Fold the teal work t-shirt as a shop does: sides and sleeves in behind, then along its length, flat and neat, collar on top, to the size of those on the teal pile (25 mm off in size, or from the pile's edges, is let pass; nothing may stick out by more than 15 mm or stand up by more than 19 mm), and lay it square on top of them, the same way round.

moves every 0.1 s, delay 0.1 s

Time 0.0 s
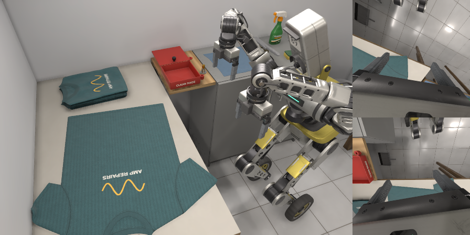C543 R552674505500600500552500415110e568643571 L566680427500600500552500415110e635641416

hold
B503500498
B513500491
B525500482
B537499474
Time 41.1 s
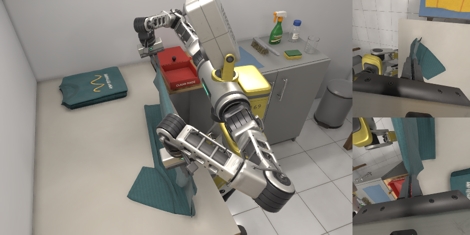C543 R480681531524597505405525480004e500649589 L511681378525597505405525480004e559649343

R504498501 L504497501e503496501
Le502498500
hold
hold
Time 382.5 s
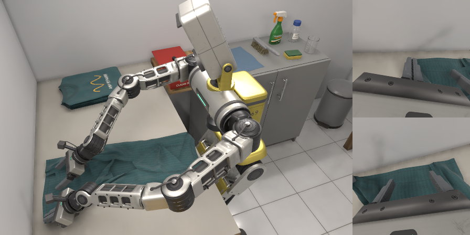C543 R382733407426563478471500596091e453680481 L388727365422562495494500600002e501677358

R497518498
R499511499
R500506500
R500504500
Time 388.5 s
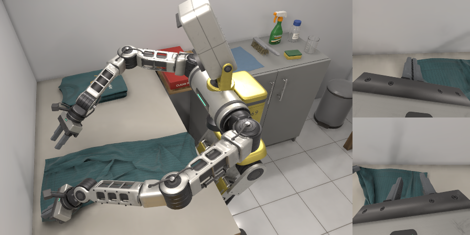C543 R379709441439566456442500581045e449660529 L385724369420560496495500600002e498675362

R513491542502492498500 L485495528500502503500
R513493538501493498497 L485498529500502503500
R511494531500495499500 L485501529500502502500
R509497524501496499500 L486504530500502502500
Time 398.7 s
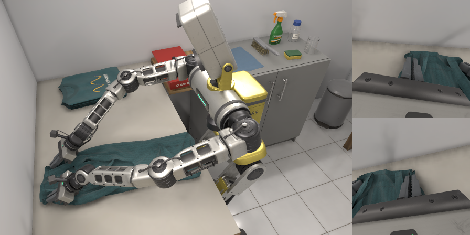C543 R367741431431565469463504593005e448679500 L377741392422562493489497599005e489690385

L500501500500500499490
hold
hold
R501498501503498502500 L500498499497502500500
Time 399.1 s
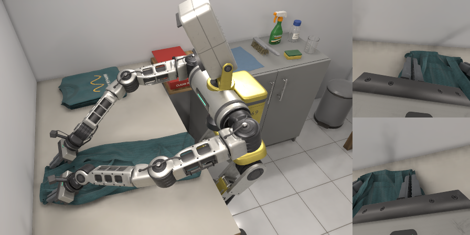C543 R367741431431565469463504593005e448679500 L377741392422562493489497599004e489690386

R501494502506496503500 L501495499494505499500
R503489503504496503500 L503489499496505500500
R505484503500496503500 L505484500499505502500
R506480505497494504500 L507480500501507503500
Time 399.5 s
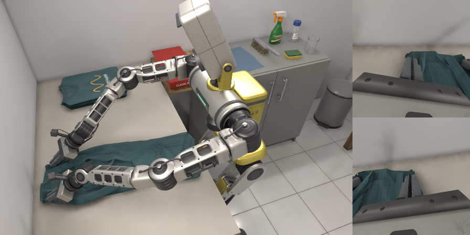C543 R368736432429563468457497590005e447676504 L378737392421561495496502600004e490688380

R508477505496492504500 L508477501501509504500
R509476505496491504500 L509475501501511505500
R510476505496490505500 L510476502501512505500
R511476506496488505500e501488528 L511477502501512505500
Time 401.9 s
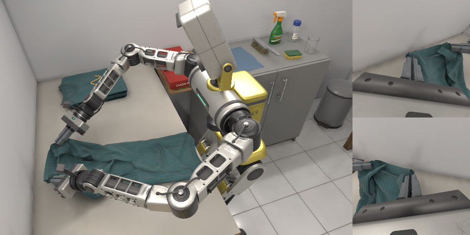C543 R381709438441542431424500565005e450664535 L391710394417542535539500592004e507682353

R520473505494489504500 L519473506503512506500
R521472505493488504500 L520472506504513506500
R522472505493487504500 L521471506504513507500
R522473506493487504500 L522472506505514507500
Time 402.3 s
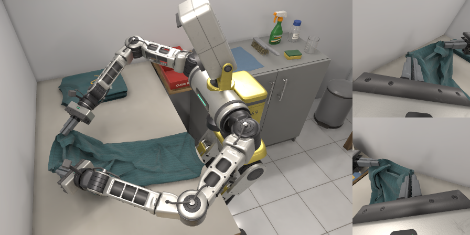C543 R390697440452532418414500551005e455658544 L400698397421533552555500583004e513685348

R523473506493487504500 L523473507505514507500
R524474506493487503500e510488513 L523474508505514506500
R524475506493487502500 L523475507505514505500
R523477506493487502500 L522477507505514505500
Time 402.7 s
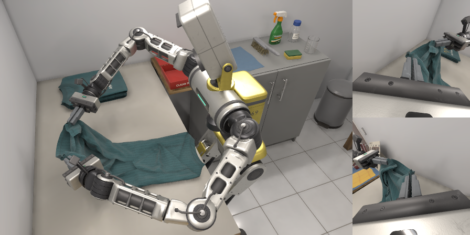C543 R400685443467520408406500534005e459652550 L410686399431521570571500570004e517689347

R520481505494489502500 L519481506505512505500
R516486503495491501500 L516486505504509503500
R511491502497494500500 L511490503503506502500
R506494501498496500500 L506494502502504501500
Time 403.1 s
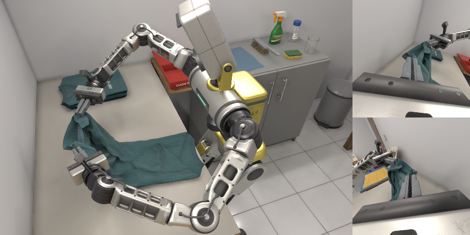C543 R408678445481512402402500519005e462651553 L418678402442512581581500558004e518691347

R503497501
hold
R500500500 L500500500
hold
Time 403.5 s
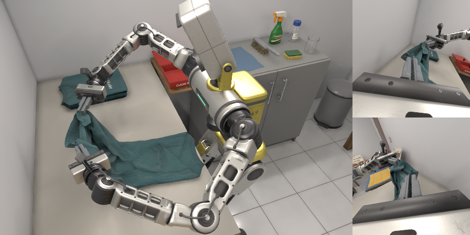C543 R410677445483510402401500517005e462651553 L419677402444510582583500556004e518691347

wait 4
R501500501 L501500499
R501499504 L503499497
R501498507 L505498495
R502498509 L505498494
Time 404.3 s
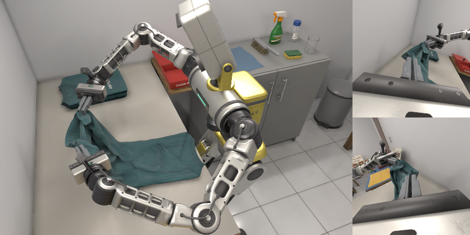C543 R410676447483510402401500517005e463650554 L420677401444510582583500556004e519691346

R502498510 L505498493
R502497509 L506497493
R501498507 L505498495
R501499505 L503499496
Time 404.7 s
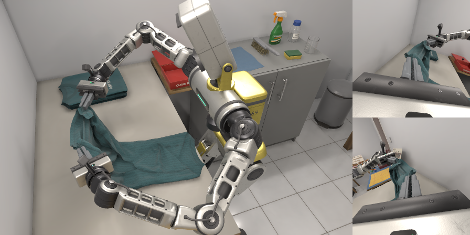C543 R411675451483510402401500517005e465650557 L422676398444510582583500556004e522691345

R500499503
hold
hold
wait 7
B494500500
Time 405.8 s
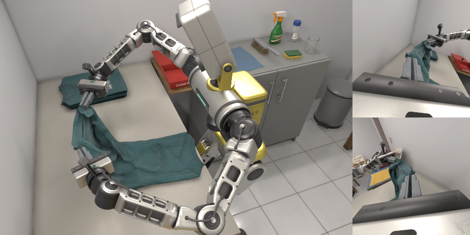C543 R411675451483510402401500517005e466650557 L422676398444510582583500556004e522691345

B482500500
R502499501500500501500 L502498500 B468500500
B455500501
R501499501 B447500501
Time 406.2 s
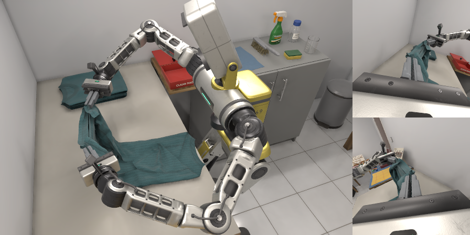C543 R420676454483510402401500517005e478650562 L431676401444510582583500556004e534691349

B444500501
B446500500
B452500500
B463500501
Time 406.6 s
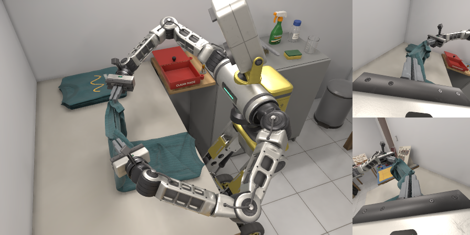C543 R443675462483510402401500517005e500650570 L455675409444510582582500557004e556691357

B477500501
hold
hold
hold
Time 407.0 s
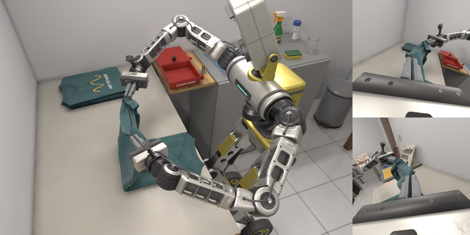C543 R451675465483510402401500517005e505650571 L463675411443510582582500557004e562691359

hold
hold
hold
R500500500 L500500500
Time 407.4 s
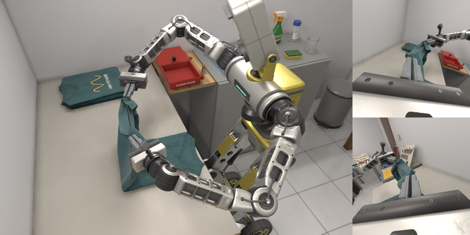C543 R451675465484510402401500516005e505650571 L462675411444510582582500557004e562691358

hold
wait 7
R501502500 L501502500
R502504500500499501500 L502504500500501501500
R504507501500498502500 L505507500499502501500
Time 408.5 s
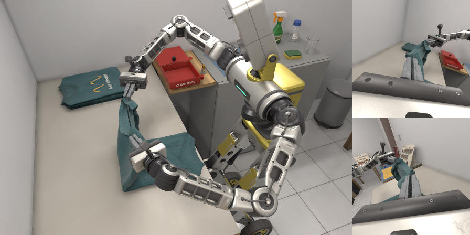C543 R451676465484510402401500516005e505650571 L463676411444510582582500557004e562692359

R507510502501498502500 L507511500498503502500
R510515502501497503500 L510515500498504503500
R512518502501496504500 L512517501497505503500
R515520502501495505500 L514519502497506504500
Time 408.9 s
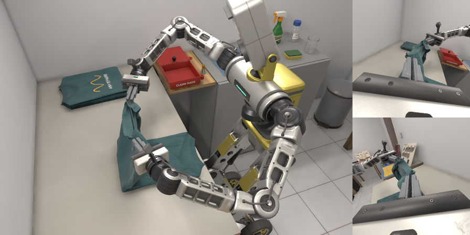C543 R454681465487511401401495513005e505654573 L466681412447510584585504553004e565695358

R518520502501494505500 L517520503497507504500
R518520503501494505500 L518521503497506505500
R519520503501494506500 L518520503496506505500
R519520503501494506500 L519520503496507505500
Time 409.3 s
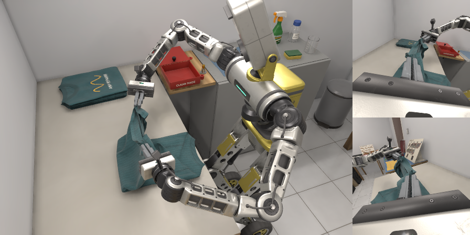C543 R462690466495511401401487504005e506658574 L473690413454511588589513545004e570700358

R518520504501494506500 L519519503497507505500
R519520504501494506500 L519519503497507505500
R519519503501494506500 L519519503496506505500
R518518503501494506500 L518518503497506505500
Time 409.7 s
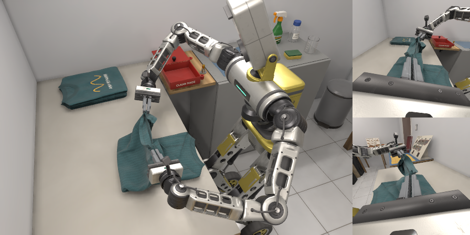C543 R470699467502512401402478495005e506661576 L482699414462512592591522535004e574703358

R517516503501494506500 L516517503497506505500
R514513503501496504500 L513513503498505504500
R511510502500497503500 L511510502498504503500
R507507502500497502500 L508507501
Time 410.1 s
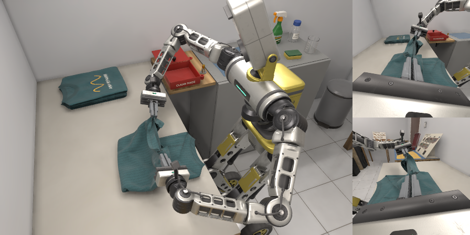C543 R477705468508514401405471488005e507664576 L488705416468513594592529527004e578706359

R504504501500498502500 L504504500499501501500
R502502500 L502501500
hold
L500500500
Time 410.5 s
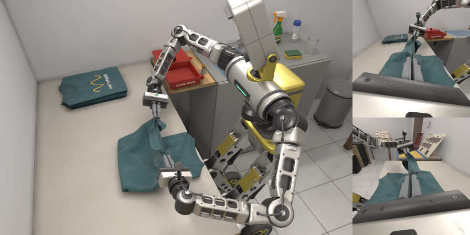C543 R479707469510514401406469486005e507664576 L490707416470514594592531525004e578706359

hold
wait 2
R499500501 L499500499
hold
R499500500
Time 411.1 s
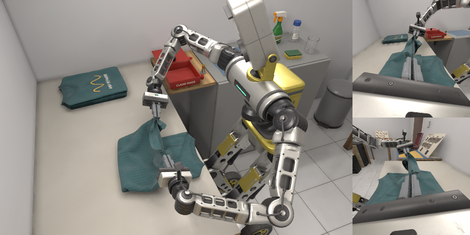C543 R479707469510514401406469486005e507664576 L490707416470514594592530525004e578706359

hold
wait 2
R498498500500501499500 L498498499500500499500
R495495500 L495495498501499499500
R490490499500503497500 L491490498501497498500
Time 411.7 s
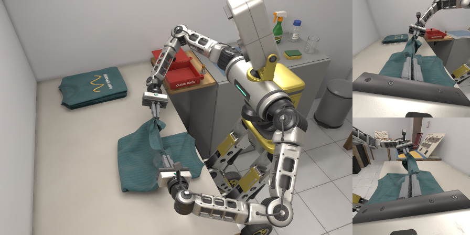C543 R478706469509513401405470487005e506664576 L489706415469513594592529526004e577706359

R486486498500504495500 L486486497502495496500
R481482497500506494500 L481482496503494495500
R477479496500507494500 L478479495503493494500
R476477496499507493500 L477477495503493494500
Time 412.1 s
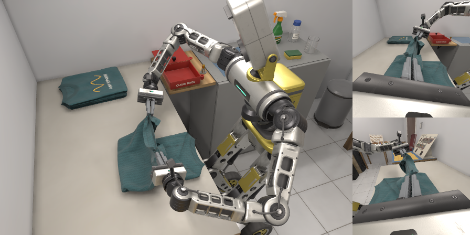C543 R470698467502513401402479495005e506661575 L481698414462512592591521535004e573703359

R476475497499507493500 L477476496504493494500
R476475497499508493500 L476475496504492494500
R477475498499508493500 L477475496504492494500
R478475498498507493500 L478475496504492494500
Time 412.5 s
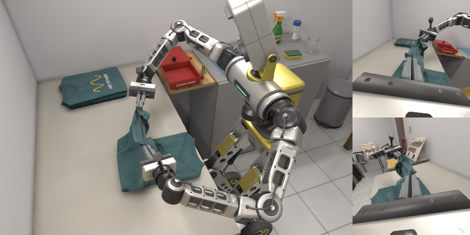C543 R459687466492512401401490507005e505656573 L470687412453511588588510546004e566698359

R479476498498506493500 L480476498504493494500
R482479499499506495500 L483479498503494495500
R486482500499505496500 L487482499502495497500
R491488500499503497500 L492487499502496498500
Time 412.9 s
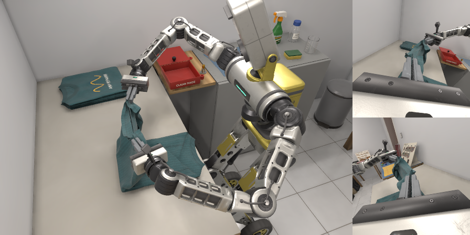C543 R451678465485510402401498515005e505651572 L463678412446511583584502554004e561693360

R495493501500502498500 L495493500
R497496501 L498497499
R499499500 L500499500500499500500
hold
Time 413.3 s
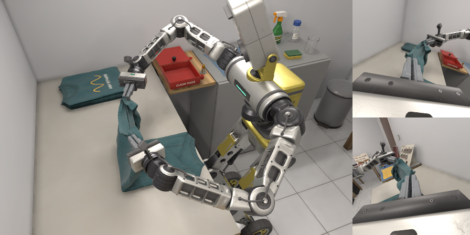C543 R450676465483510402401500517005e505650571 L461676412444510582583501556004e561692360

hold
B501500500
B508500500
B521500500
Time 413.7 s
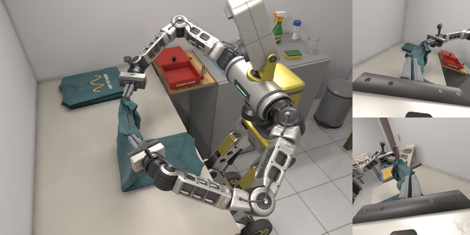C543 R449676465483510402401500517005e504650571 L461676412444510582583501556004e560692359

L498501499500500499500 B536500500
B547500500
B554500500
B556500500
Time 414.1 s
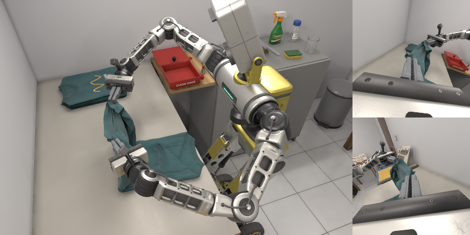C543 R431676458483510402401500517005e486650564 L442676405444511582583500556004e541692353

B553500500
B544500500
B532500500
B517500500
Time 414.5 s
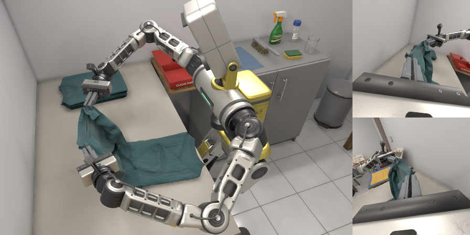C543 R411676451484510402401500517005e467650557 L423676398444511582583500556004e522692346

hold
L502499500
hold
hold
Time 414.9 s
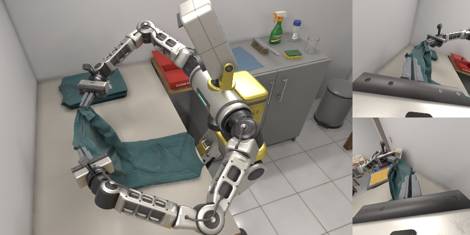C543 R411676451483510402401500517005e466650557 L423676398444510582583500556004e522692346

hold
hold
R500500500
L500500500
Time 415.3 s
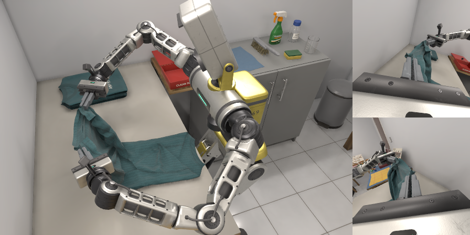C543 R411676451483510402401500517005e466650557 L422676398444511582583500556004e522692346

hold
hold
hold
hold
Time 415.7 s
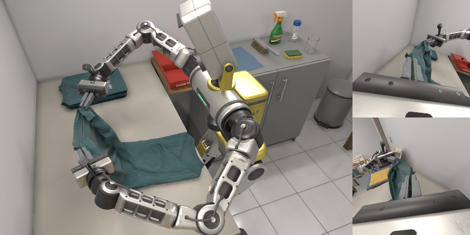C543 R411676451483510402401500517005e466650557 L422676398444511582583500556004e522692346

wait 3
R499501500500501500500 L499502499
R497504500501502500500 L497504499499498499500
R494507499502504499500 L494507498498496499500
R491511498503505499500 L492510497498495499500
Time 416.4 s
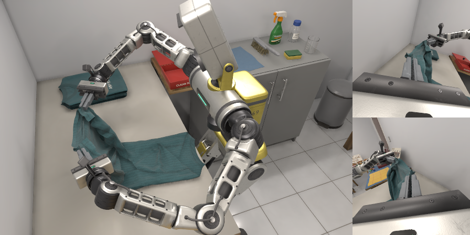C543 R409678451481512403402500520005e465651557 L421678398442512581581500558004e522692346

R488515497504507499500 L488515497497493497500
R485518497505510499500 L485518496496490496500
R482522497506512498500 L482521495495488496500
R480525496507513497500 L480525495495487495500
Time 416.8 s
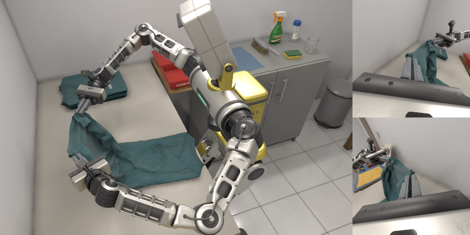C543 R403686449468519407405500533005e463653554 L415686396432520571573500569004e521691346

R477529495508514497500 L478528495495486494500
R475531495508515497500 L477530494495485493500
R476531495507515496500 L476531493495485493500
R476530496507515495500 L476531494495485493500
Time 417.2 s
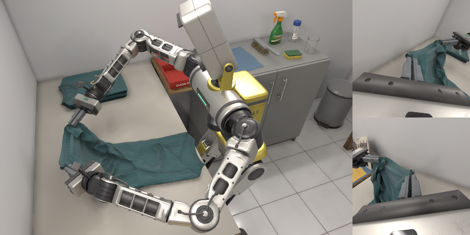C543 R393699447451532419415500552005e458661549 L404699394422532553556500583004e517688347

R476530496507514495500 L477531495495485492500
R476531495507514495500e488516478 L477531494496485492500
R476531495507514495500e488513475 L477531493496486492500
R476530496506514495500e488510471 L477531494497486492500
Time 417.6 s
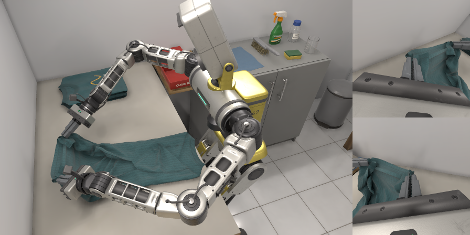C543 R382713445438544435427500569005e452668539 L394712392417544534537500593004e509684353

R477531496506513494500e491509472 L477531494498486492500
R477529496505512494500e491510469 L478530494498486492500
R479529496505511494500e492508467 L480530495498487493500
R480528497504510495500e494508468 L481529496498489493500
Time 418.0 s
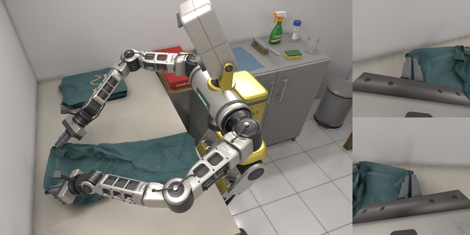C543 R372726443433555450441501581005e448672526 L384726390417554515518500598004e499686364

R483523497503509496500 L483525496499491494500
R486520498503507497500 L486520497500492496500
R489516498502505497500 L489516497499493497500
R491512499501504498500 L491513497499495498500
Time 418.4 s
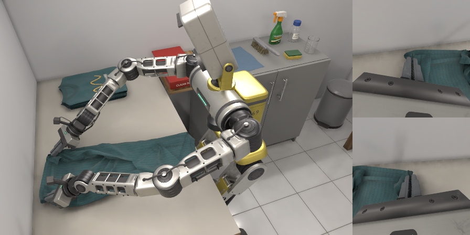C543 R365736442431560460450501587005e447676514 L378735389420560505507500600004e492688379

R494508499501503499500 L494509498500497498500
R497505499 L497505499500498499500
R498502500501501500500
L499501500
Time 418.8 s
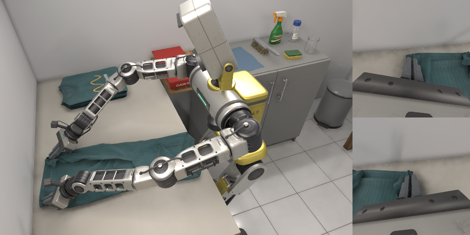C543 R363738441431562462452500588005e447677511 L376738388421562503504500600004e490688385

hold
L500500500500499500500
hold
hold
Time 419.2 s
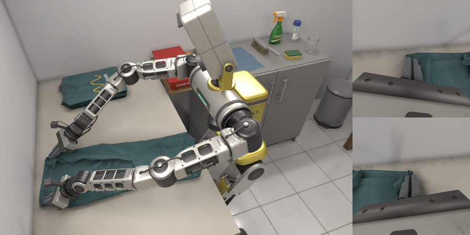C543 R363738441431562463452500588005e447677511 L376738388421561502503500600004e490688385

hold
hold
R500500501
R501500501
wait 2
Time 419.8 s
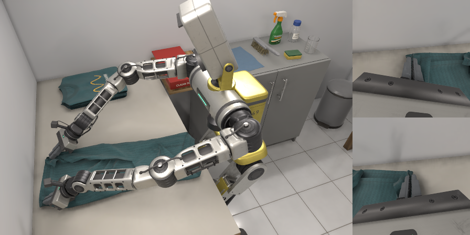C543 R364738441431562463452500588005e447677511 L376738388421561502503500600004e490688385

hold
R500503500500500500519 L500503499500500500520
R500505500500500500533 L500505499500500500534
hold
L499500501
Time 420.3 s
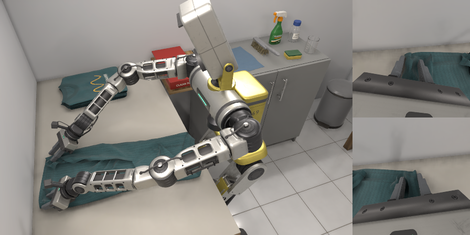C543 R364739442431562463452500588038e447678511 L376739388421562502503500600038e490689386

R500497500 L500496501
R500493500 L501492501
R502486501 L502486499500501500500
R503479502500498499500 L504480499500502499500
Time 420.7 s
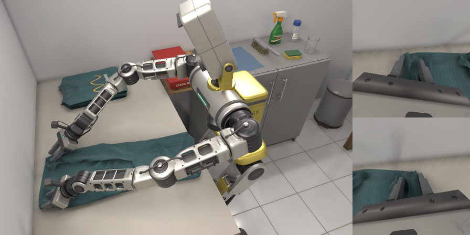C543 R364737442431562463452500588038e447676512 L376737388421561502503500600038e490687383

R505472505500496498500e499476514 L508473499500504498500
R508467507501494498500 L513468499500506497500
R512463509502491497500 L518464498500508497500
R516462511503488496503 L521463498499510496503
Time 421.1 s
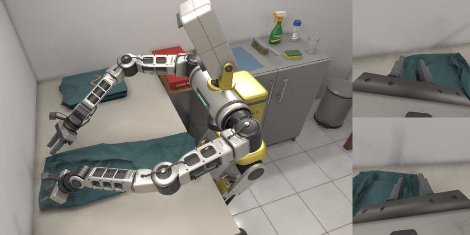C543 R367724444435564458446500584038e447665520 L381724388424564508510500599038e495681370

R518463513504485496500 L524464498499513495500
R520465514504484495503 L527465498499515494500
R522468514504483495500 L529468499499516493500
R523472514505482496500 L530470500498517493500
